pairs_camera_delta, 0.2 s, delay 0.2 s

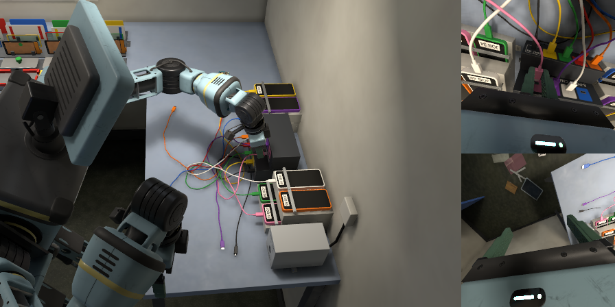R -130 222 868, -7 66 75, 7 -74 67, 110. L 97 -4 1453, 18 63 75, -13 -75 65, 15. Base. Camera 1184, 7 -66 -74

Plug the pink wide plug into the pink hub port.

L: position x=+9 y=-3 z=+3 rotation rx=+0.3 ry=+0.5 rz=-0.4 grip=-15 | base forward=+0 left=+0 turn_left=+0.0
